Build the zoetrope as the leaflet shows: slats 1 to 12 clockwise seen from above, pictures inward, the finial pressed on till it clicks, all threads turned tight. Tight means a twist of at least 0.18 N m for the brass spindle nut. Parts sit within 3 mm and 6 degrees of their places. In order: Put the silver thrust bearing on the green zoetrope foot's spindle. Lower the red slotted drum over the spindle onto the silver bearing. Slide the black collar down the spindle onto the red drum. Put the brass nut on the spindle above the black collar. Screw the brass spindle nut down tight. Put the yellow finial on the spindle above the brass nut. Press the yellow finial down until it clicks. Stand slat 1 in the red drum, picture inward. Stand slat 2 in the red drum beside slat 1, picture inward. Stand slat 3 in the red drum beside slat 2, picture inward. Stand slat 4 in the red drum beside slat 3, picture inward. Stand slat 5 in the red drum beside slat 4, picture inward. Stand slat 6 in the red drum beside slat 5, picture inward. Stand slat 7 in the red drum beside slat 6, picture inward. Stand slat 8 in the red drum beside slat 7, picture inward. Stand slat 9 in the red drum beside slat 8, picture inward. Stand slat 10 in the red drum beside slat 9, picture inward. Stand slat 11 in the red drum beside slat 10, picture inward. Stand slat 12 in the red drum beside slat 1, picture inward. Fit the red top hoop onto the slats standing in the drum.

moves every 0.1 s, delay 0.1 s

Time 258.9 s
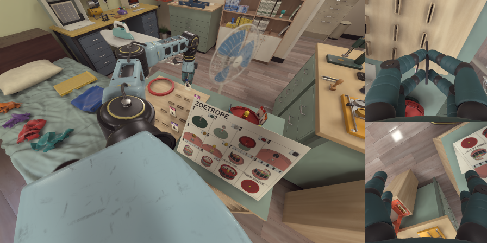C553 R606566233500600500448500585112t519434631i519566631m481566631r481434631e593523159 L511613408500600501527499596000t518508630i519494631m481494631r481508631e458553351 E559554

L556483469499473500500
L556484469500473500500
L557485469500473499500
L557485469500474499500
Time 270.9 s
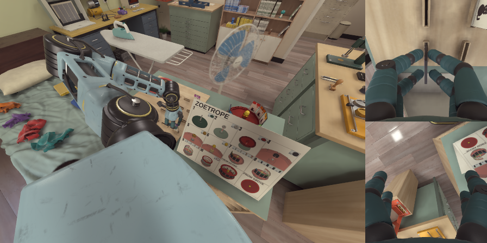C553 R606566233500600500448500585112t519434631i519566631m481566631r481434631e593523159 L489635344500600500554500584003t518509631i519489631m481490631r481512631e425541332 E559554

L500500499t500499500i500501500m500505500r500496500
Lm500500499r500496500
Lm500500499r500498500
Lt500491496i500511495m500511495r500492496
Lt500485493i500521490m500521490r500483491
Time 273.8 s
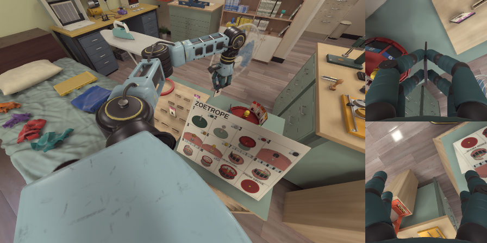C553 R606566233500600500448500585112t519434631i519566631m481566631r481434631e593523159 L552601382499600499455501589000t518506631i519492631m481493631r481507630e479554353 E559554

L554493484501481499500
L539506487501486499500
L523524491
L511542495
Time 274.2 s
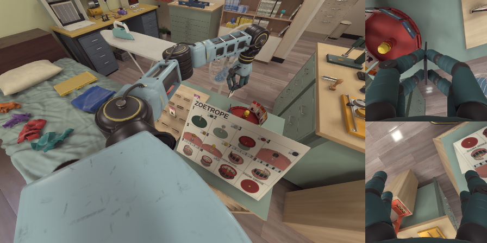C553 R606566233500600500448500585112t519434631i519566631m481566631r481434631e593523159 L568600378500600499438500579000t518506631i519492631m481493631r481507630e496553349 E559554

L504550498501498500500
L500546499
L499535499
L499521499
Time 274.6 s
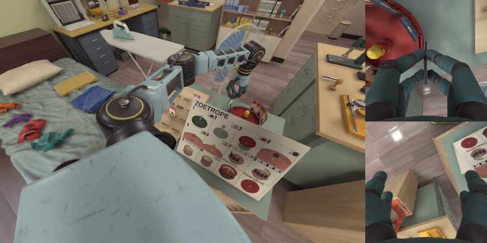C553 R606566233500600500448500585112t519434631i519566631m481566631r481434631e593523158 L570614377499600500436500577000t518506631i519492631m481493631r481507630e499558347 E559554

hold
hold
hold
hold
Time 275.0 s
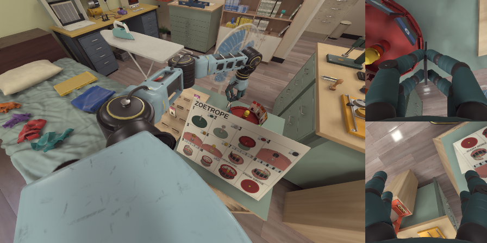C553 R606566233500600500448500585112t519434631i519566631m481566631r481434631e593523159 L570618377499600500436500577000t518506631i519492631m481493631r481507630e499560347 E559554

hold
L500500497500501499500
L501500495
L502501493
L502501492499501499500
L502502492
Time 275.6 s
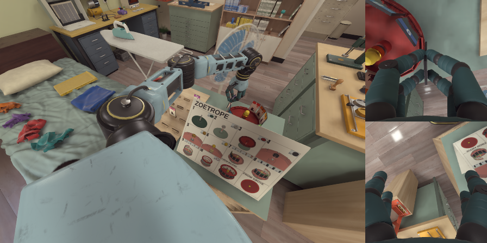C553 R606566233500600500448500585112t519434631i519566631m481566631r481434631e593523159 L570618376500600500437500577000t518506631i519492631m481493631r481507630e499560347 E559554

L502503492
L502503493500501499500
L501504494t500483491r500477486
L500505496
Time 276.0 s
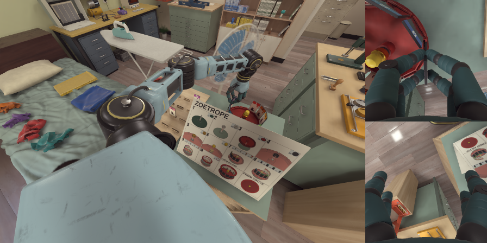C553 R606566233500600500448500585112t519434631i519566631m481566631r481434631e593523159 L571619374501600499437501578000t518506631i519492631m481493631r481507630e499561347 E559554

L499507498
L499507499
L499507499
L499507499
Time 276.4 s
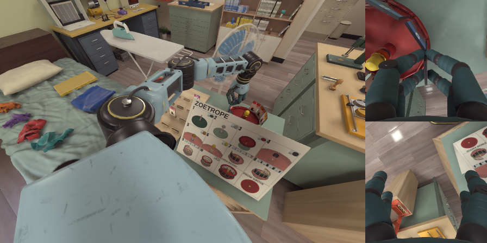C553 R606566233500600500448500585112t519434631i519566631m481566631r481434631e593523159 L572621374501600499438501578000t518506631i519492631m481493631r481507630e499562347 E559554

L499507499
L499507499
L499506499
L499506499
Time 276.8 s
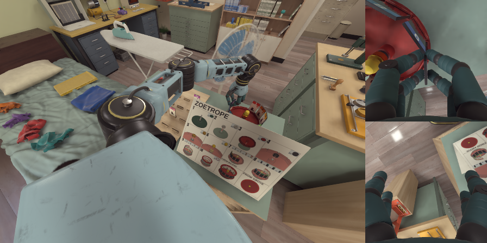C553 R606566233500600500448500585112t519434631i519566631m481566631r481434631e593523159 L572624374501600499438501578000t518506631i519492631m481493631r481507630e499563347 E559554

hold
hold
hold
L495500495500492499500
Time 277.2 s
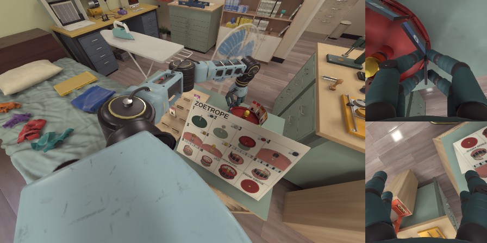C553 R606566233500600500448500585112t519434631i519566631m481566631r481434631e593523159 L572625374501600499438501578000t518506631i519492631m481493631r481507630e499563347 E559554

L491499490500485499500
L487499486500479500500
L486499484500476500500
L487499483499475500500
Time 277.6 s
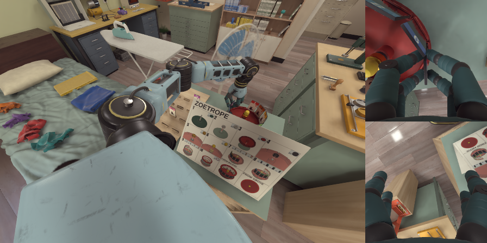C553 R606566233500600500448500585112t519434631i519566631m481566631r481434631e593523159 L570625372502600500429501571000t518506631i519492631m481493631r481507630e496563348 E559554

L488500482499475500500
L490500482499475500500
L491500482500477500500t500487494i500520490m500519490r500482490
L494499487500483500500t500496498i500507497m500507497r500494497
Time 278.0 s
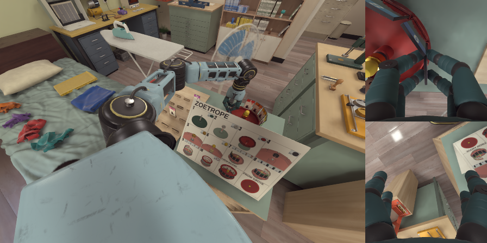C553 R606566233500600500448500585112t519434631i519566631m481566631r481434631e593523159 L566625366502600500411502546000t518506631i519492631m481493631r481507630e489564350 E559554

L496499491t500501500i500499500m500499500r500501500
Lt500503500i500497500m500497500r500503500
L499500498499498500500t500505500i500495500m500495500r500504500
L499500499t500511500i500491500m500490500r500510500
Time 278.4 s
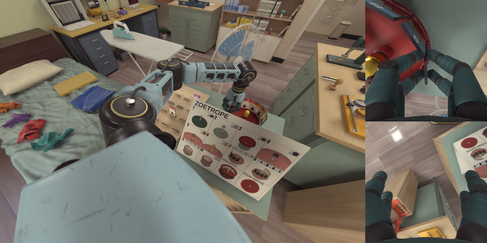C553 R606566233500600500448500585112t519434631i519566631m481566631r481434631e593523159 L565625363502600501407502536002t518508631i519490632m481491631r481510631e488564350 E559554

Lt500509500i500494500m500492500r500508501
L499499499500500500500t500505500m500495500r500504501
Lm500499500r500501500
Lt500499500
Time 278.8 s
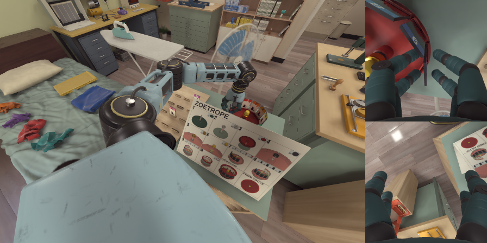C553 R606566233500600500448500585112t519434631i519566631m481566631r481434631e593523159 L565625363502600500406502535019t518518631i519483632m481483631r481517631e488564350 E559554

hold
hold
L499488499
L499475500
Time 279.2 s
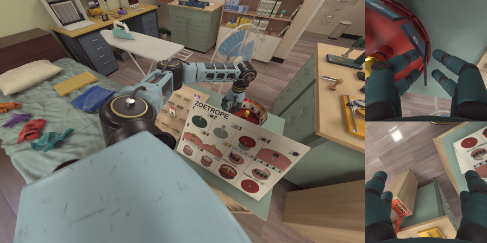C553 R606566233500600500448500585112t519434631i519566631m481566631r481434631e593523159 L565625363502600500406502535018t518517631i519483631m481483631r481517631e488564350 E559554

L498461500500501500500
L497455501500503500500
L494462504500507500500
L490474507500511500500
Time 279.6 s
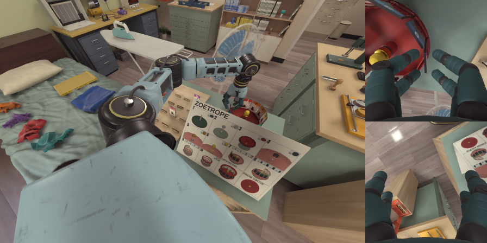C553 R606566233500600500448500585112t519434631i519566631m481566631r481434631e593523159 L565614363502600500407502537018t518517631i519483631m481483631r481517631e487560351 E559554

L485489511500517501500
L481498514500522501500
L478504517500526501500
L477506518500527500500
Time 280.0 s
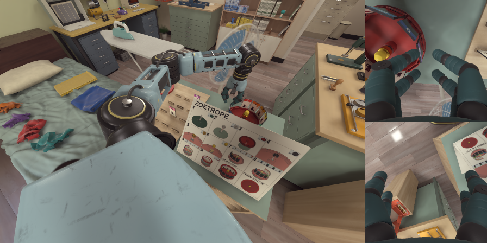C553 R606566233500600500448500585112t519434631i519566631m481566631r481434631e593523159 L561610366502600500413502550018t518517631i519483631m481483631r481517631e485559352 E559554

L477507518500527500500
L477507517500527500500
L476508517501528501500
L477508517501528501500
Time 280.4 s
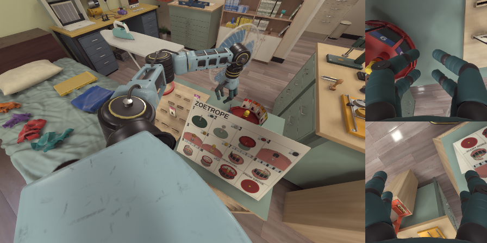C553 R606566233500600500448500585112t519434631i519566631m481566631r481434631e593523159 L555612372502600499431502572018t518517631i519483631m481483631r481517631e479559352 E559554

L477507518501528500500
L477507518500527500500
L477507518500527500500
L476507518500527501500
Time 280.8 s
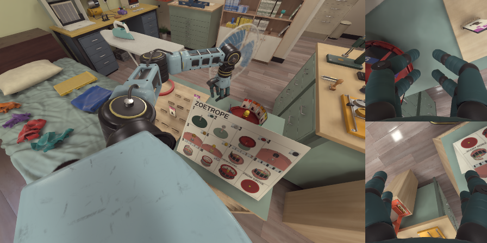C553 R606566233500600500448500585112t519434631i519566631m481566631r481434631e593523159 L548615378501600499455501590018t518517631i519483631m481483631r481517631e475559352 E559554

L477507518501528501500
L477507518501528500500
L477507517501528500500
L477507517500528500500
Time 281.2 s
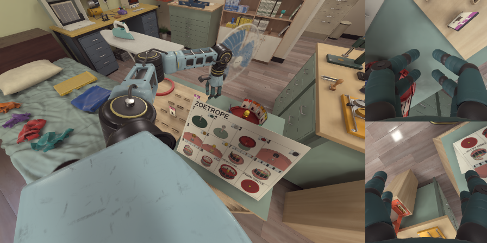C553 R606566233500600500448500585112t519434631i519566631m481566631r481434631e593523159 L541617384500600499483501599018t518517631i519483631m481483631r481517631e471559352 E559554

L477508517500527500500
L477507518501527500500
L477507518501527500500
L477507517501528500500
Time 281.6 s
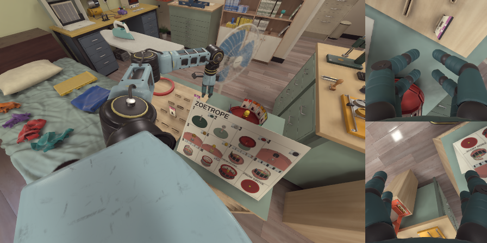C553 R606566233500600500448500585112t519434631i519566631m481566631r481434631e593523159 L534620389500600499513501599018t518517631i519483631m481483631r481517631e467559352 E559554

L477507517501527500500
L478507516501526500500
L481505514501522500500
L485504510501517500500
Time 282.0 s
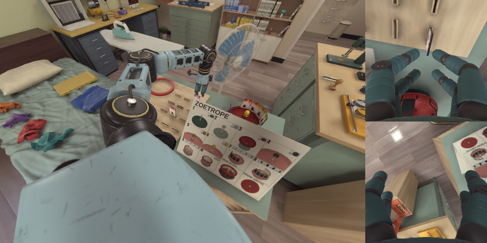C553 R606566233500600500448500585112t519434631i519566631m481566631r481434631e593523159 L527623395500600500540500591018t518517631i519483631m481483631r481517631e464558352 E559554

L491502506501511500500
hold
hold
hold
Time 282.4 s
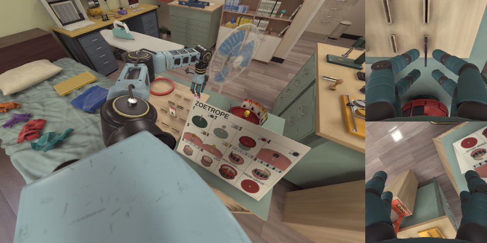C553 R606566233500600500448500585112t519434631i519566631m481566631r481434631e593523159 L524624398500600500554500584018t518517631i519483631m481483631r481517631e463558352 E559554

hold
hold
L499508498
L499517499
L499527499e508505501
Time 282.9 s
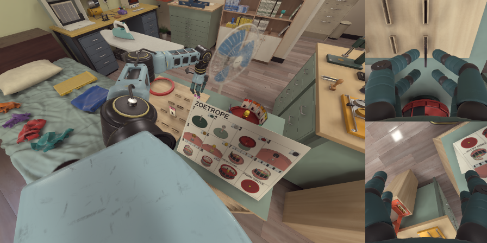C553 R606566233500600500448500585112t519434631i519566631m481566631r481434631e593523159 L524624398500600500554500584018t518517631i519483631m481483631r481517631e463558352 E559554

L500530499500500500500t500494500i500506500m500505500r500495500
L499525499
L499516499t500494500i500506500m500505500r500495500
L499508498t500494500i500506500m500505500r500495500
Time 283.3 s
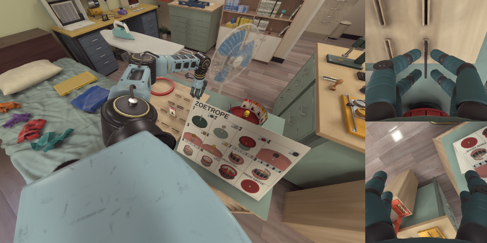C553 R606566233500600500448500585112t519434631i519566631m481566631r481434631e593523159 L524633398500600500554500584010t518513631i519486632m481486631r481514631e465560352 E559554

Lt500494500i500506500m500505500r500495500
Lt500495500i500506500m500505500r500495500
Lt500499499i500501499m500506500r500495500
Lt500497498i500504498m500502499r500499499
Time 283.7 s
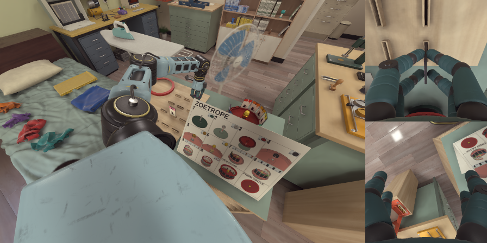C553 R606566233500600500448500585112t519434631i519566631m481566631r481434631e593523159 L524635398500600500554500584001t518508632i519491632m481491632r481509631e465561352 E559554

Lt500491496i500513494m500511495r500490495
Lt500485493i500522489m500519489r500481490
Lt500481490i500528484m500525485r500475486
L499498499i500527484r500476486
L499488499
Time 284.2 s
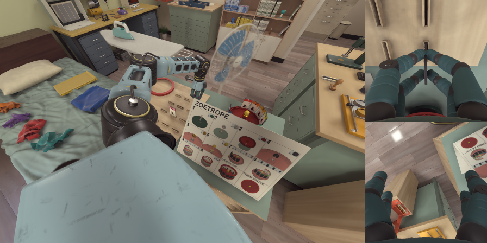C553 R606566233500600500448500585112t519434631i519566631m481566631r481434631e593523159 L524635398500600500554500584000t518506631i519492631m481493631r481507630e465561352 E559554

L500477499
L502463498500498500500t500483491
L505456496500495500500
L512459493500490500500
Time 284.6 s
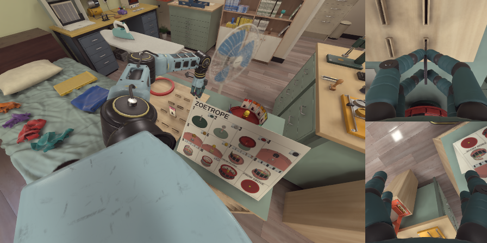C553 R606566233500600500448500585112t519434631i519566631m481566631r481434631e593523158 L524628398500600500554500584000t518506631i519492631m481493631r481507630e464559352 E559554

L519467491500485500500
L525475488500480500500
L530479486500477500500
L532481484500475500500
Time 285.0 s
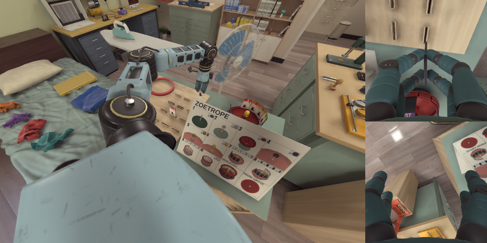C553 R606566233500600500448500585112t519434631i519566631m481566631r481434631e593523159 L530618395500600500540500592000t518506631i519492631m481493631r481507630e465557352 E559554

L533481483500474500500
L533482483500474500500
L533481483500473500500
L533482484499473500500
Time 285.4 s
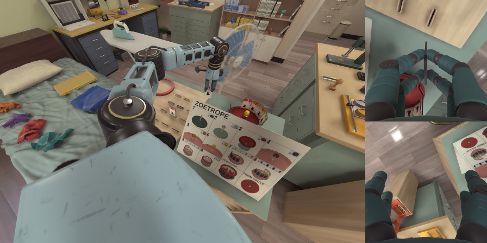C553 R606566233500600500448500585112t519434631i519566631m481566631r481434631e593523159 L541612390500600500510500600000t518506631i519492631m481493631r481507630e474557353 E559554

L534481484500473500500
L533482484500474500500
L533481483500474500500
L533481483500474499500
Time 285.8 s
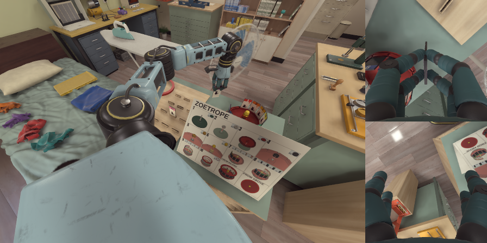C553 R606566233500600500448500585112t519434631i519566631m481566631r481434631e593523159 L550607386499600500485500599000t518506631i519492631m481493631r481507630e480556352 E559554

L533482483500474499500
L533482484500473499500
L533483484500474500500
L530484485500476500500
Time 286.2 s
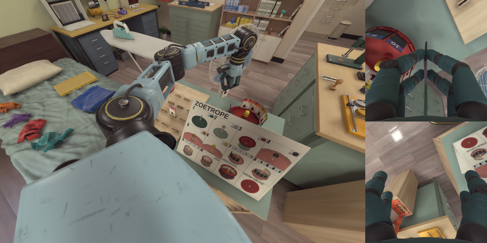C553 R606566233500600500448500585112t519434631i519566631m481566631r481434631e593523159 L562601381500600500455500589000t518506631i519492631m481493631r481507630e492555350 E559554

L526489486501479500500
L519501489501484500500
L513515493501489500500
L506534496
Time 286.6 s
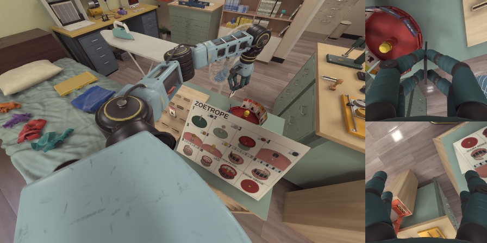C553 R606566233500600500448500585112t519434631i519566631m481566631r481434631e593523159 L568600378500600500439500579000t518506631i519492631m481493631r481507630e497554349 E559554

L502548498
L500548499
L499540499500500499500
L499526499
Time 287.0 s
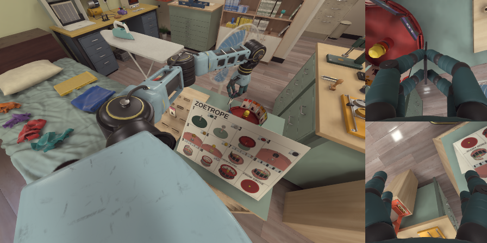C553 R606566233500600500448500585112t519434631i519566631m481566631r481434631e593523158 L570613377499600500436499577000t518506631i519492631m481493631r481507630e499558347 E559554

hold
hold
L499502499
hold
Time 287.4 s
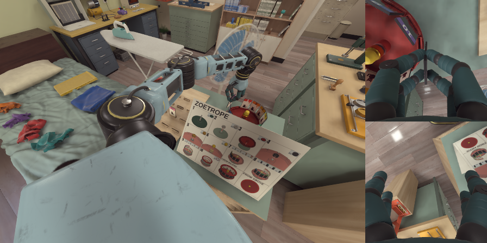C553 R606566233500600500448500585112t519434631i519566631m481566631r481434631e593523159 L570618377500600500436500577000t518506631i519492631m481493631r481507630e499561347 E559554

hold
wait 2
L499499498
L500500496
L502500494499500500500
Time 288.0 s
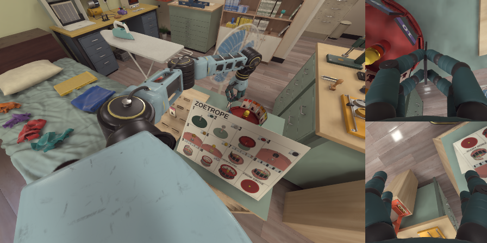C553 R606566233500600500448500585112t519434631i519566631m481566631r481434631e593523159 L570618377500600500436500577000t518506631i519492631m481493631r481507630e499561347 E559554

L503501493499500499500
L503502493
L503503493499500499500
L502504494
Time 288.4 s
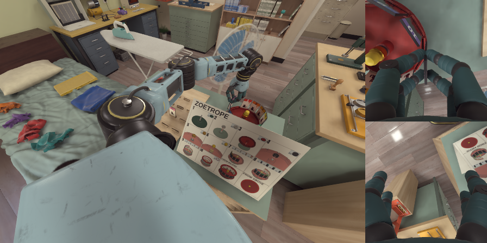C553 R606566233500600500448500585112t519434631i519566631m481566631r481434631e593523159 L571619375501600499436501577000t518506631i519492631m481493631r481507630e499562347 E559554

L501504495499500499500
L500505496
L500506497
L500507498
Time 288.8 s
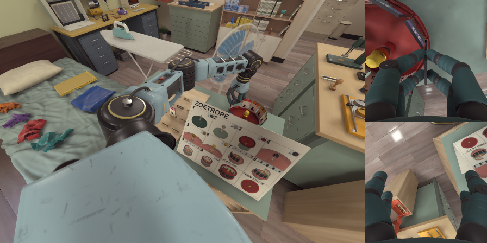C553 R606566233500600500448500585112t519434631i519566631m481566631r481434631e593523159 L572620374501600498436502577000t518506631i519492631m481493631r481507630e499562347 E559554

L499507499
L499507499
L499507499
L499507499
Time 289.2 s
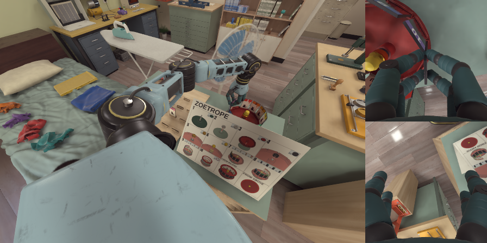C553 R606566233500600500448500585112t519434631i519566631m481566631r481434631e593523159 L572623374501600498437502577000t518506631i519492631m481493631r481507630e499563346 E559554

L499506499
L499506499
hold
hold
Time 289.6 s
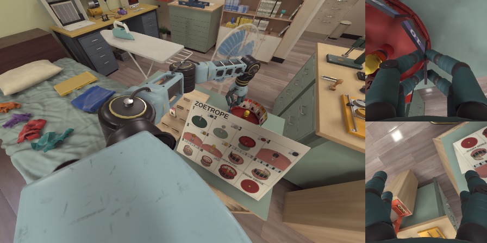C553 R606566233500600500448500585112t519434631i519566631m481566631r481434631e593523159 L572625374501600498436502577000t518506631i519492631m481493631r481507630e500564346 E559554

hold
L499500499t500484492m500525484
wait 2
L495499495500493500500
L490499491500485500500
L487499487500479500500
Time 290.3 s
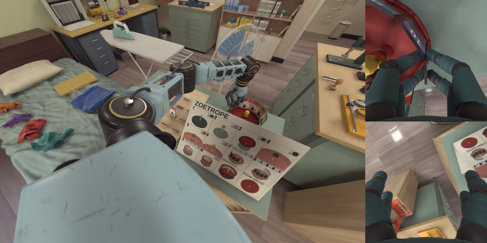C553 R606566233500600500448500585112t519434631i519566631m481566631r481434631e593523159 L572625374501600498436502577000t518506631i519492631m481493631r481507630e500564346 E559554

L486499485500476500500
L487499483500476500500
L488499482499475500500e485499505
L490500482499475500500
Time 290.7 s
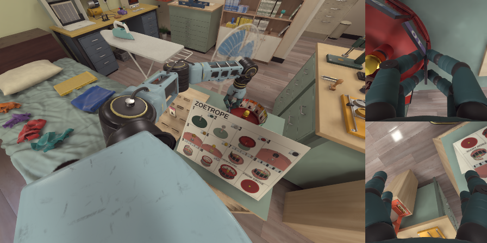C553 R606566233500600500448500585112t519434631i519566631m481566631r481434631e593523159 L568625370502600499420502560000t518506631i519492631m481493631r481507630e493565348 E559554

L491499483499476500500t500488494i500521489m500519489r500482490
L493499487499483500500t500496498i500507497m500507497r500494497
L495499491500490500500t500501500i500499500m500499500r500501500
Lt500503500i500497500m500497500r500503500
